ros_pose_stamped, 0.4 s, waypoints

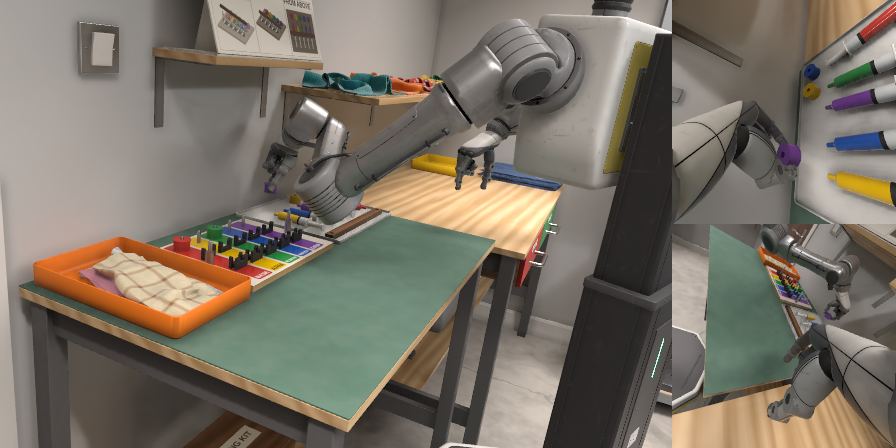R 408 -223 130, 0 0 -100, 34 94 0, 47, tips 12 8 134, 16 94 136, 7 47 81, -11 43 71. L 736 199 81, 20 32 -93, -85 53 0, 18, tips 15 -26 134, 17 -72 135, 7 -49 68, -11 -47 60. Base. Camera -400 1083 434, 68 -68 -29, -68 -73 11
right_pose: {position: {x: 0.4078, y: -0.2233, z: 0.1296}, orientation: {x: -0.171, y: -0.985, z: -0.001, w: 0.002}}
right_gripper: {position: 0.0465}
right_thumb: {thumb_x: 0.0115, thumb_y: 0.0076, thumb_z: 0.1342}
right_index: {index_x: 0.0163, index_y: 0.0938, index_z: 0.1357}
right_middle: {middle_x: 0.0070, middle_y: 0.0469, middle_z: 0.0805}
right_ring: {ring_x: -0.0106, ring_y: 0.0434, ring_z: 0.0712}
left_pose: {position: {x: 0.7362, y: 0.1991, z: 0.0811}, orientation: {x: -0.475, y: 0.859, z: 0.092, w: 0.169}}
left_gripper: {position: 0.0180}
left_thumb: {thumb_x: 0.0145, thumb_y: -0.0260, thumb_z: 0.1341}
left_index: {index_x: 0.0172, index_y: -0.0719, index_z: 0.1352}
left_middle: {middle_x: 0.0073, middle_y: -0.0485, middle_z: 0.0676}
left_ring: {ring_x: -0.0106, ring_y: -0.0468, ring_z: 0.0604}
base: {forward: 0.0000, left: 0.0000, turn_left: 0.000}

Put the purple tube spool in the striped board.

right_pose: {position: {x: 0.4077, y: -0.2230, z: 0.1297}, orientation: {x: -0.171, y: -0.985, z: -0.001, w: 0.002}}
right_thumb: {thumb_x: 0.0117, thumb_y: 0.0075, thumb_z: 0.1342}
right_index: {index_x: 0.0163, index_y: 0.0931, index_z: 0.1357}
right_middle: {middle_x: 0.0066, middle_y: 0.0469, middle_z: 0.0803}
right_ring: {ring_x: -0.0106, ring_y: 0.0431, ring_z: 0.0715}
left_pose: {position: {x: 0.6779, y: 0.2981, z: 0.0877}, orientation: {x: -0.475, y: 0.859, z: 0.094, w: 0.167}}
left_gripper: {position: 0.0030}
left_thumb: {thumb_x: 0.0155, thumb_y: -0.0406, thumb_z: 0.1301}
left_index: {index_x: 0.0186, index_y: -0.0586, index_z: 0.1315}
left_middle: {middle_x: 0.0073, middle_y: -0.0480, middle_z: 0.0680}
left_ring: {ring_x: -0.0106, ring_y: -0.0461, ring_z: 0.0607}
base: {forward: 0.0000, left: -0.0001, turn_left: 0.000}
